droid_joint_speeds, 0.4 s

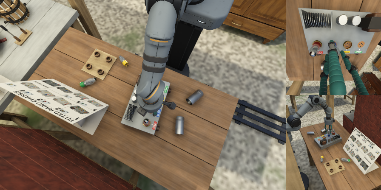R joints 12 -25 49 95 -8 41 38, 606 64 113, -1 2 -100, -61 -79 -1, 54. Torso joints 882. Base. Camera 743 122 820, -24 -17 -95, -46 89 -4

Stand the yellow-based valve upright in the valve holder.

[-0.01, 0.01, -0.11, 0.01, -0.04, 0.12, -0.03, 0.57, 0.000, 0.000, 0.000, 0.000]
